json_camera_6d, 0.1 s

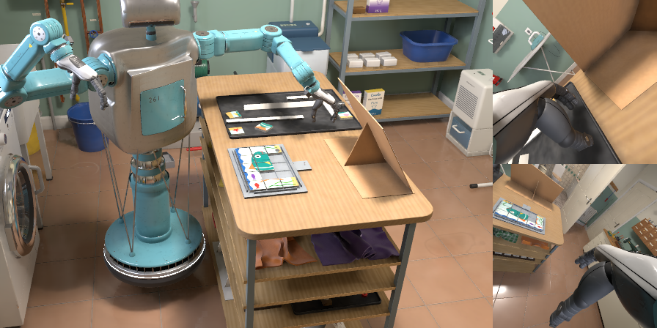R -466 -189 1629, -2 86 52, 90 24 -36, 96, tips 15 -12 123, 21 106 124, 4 106 125. L 313 -184 2239, -5 86 51, -98 6 -20, 64, tips 15 -7 125, 24 -86 126, 7 -86 125. Base. Camera 1050, 2 -86 -52
{"right": {"position": [-0.466, -0.189, 1.629], "rotation": [0.427, -0.459, 0.779, 0.904, 0.236, -0.356], "gripper": 0.096, "thumb": [0.015, -0.012, 0.123], "index": [0.021, 0.106, 0.124], "middle": [0.004, 0.106, 0.125]}, "left": {"position": [0.313, -0.184, 2.239], "rotation": [0.202, 0.511, -0.835, -0.978, 0.058, -0.201], "gripper": 0.064, "thumb": [0.015, -0.007, 0.125], "index": [0.024, -0.086, 0.126], "middle": [0.007, -0.086, 0.125]}, "base": [0.000, 0.000, 0.000]}

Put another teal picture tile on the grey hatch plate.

{"right": {"position": [-0.466, -0.189, 1.629], "rotation": [0.427, -0.459, 0.779, 0.904, 0.237, -0.356], "gripper": 0.096, "thumb": [0.015, -0.012, 0.123], "index": [0.021, 0.106, 0.124], "middle": [0.004, 0.106, 0.125]}, "left": {"position": [0.358, -0.205, 2.284], "rotation": [0.202, 0.511, -0.836, -0.979, 0.073, -0.192], "gripper": 0.064, "thumb": [0.015, -0.007, 0.124], "index": [0.024, -0.087, 0.126], "middle": [0.007, -0.086, 0.125]}, "base": [0.000, 0.000, 0.000]}
